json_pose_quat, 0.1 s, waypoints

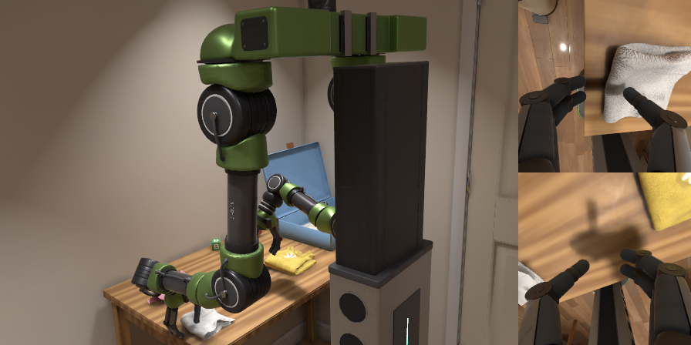R 457 -228 133, 0 0 -100, -34 -94 0, 40, tips 0 -29 145, 12 28 146, -12 28 147. L 438 140 32, 0 -17 -98, 0 -98 17, 49, tips 0 34 146, 12 -33 147, -12 -32 147. Base. Camera -572 842 782, 68 -70 -24, -73 -69 -5
{"right": {"position": [0.457, -0.228, 0.133], "rotation": [0.000, -0.985, 0.174, 0.000], "gripper": 0.040, "thumb": [0.000, -0.029, 0.145], "index": [0.012, 0.028, 0.146], "middle": [-0.012, 0.028, 0.147]}, "left": {"position": [0.438, 0.140, 0.032], "rotation": [0.087, 0.996, 0.000, 0.000], "gripper": 0.049, "thumb": [0.000, 0.034, 0.146], "index": [0.012, -0.033, 0.147], "middle": [-0.012, -0.032, 0.147]}, "base": [0.000, 0.000, 0.000]}

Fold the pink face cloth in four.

{"right": {"position": [0.456, -0.227, 0.133], "rotation": [-0.001, -0.985, 0.171, -0.001], "gripper": 0.041, "thumb": [0.000, -0.028, 0.145], "index": [0.012, 0.029, 0.146], "middle": [-0.012, 0.029, 0.146]}, "left": {"position": [0.439, 0.155, 0.042], "rotation": [0.093, 0.996, 0.000, 0.000], "gripper": 0.050, "middle": [-0.012, -0.033, 0.147]}}
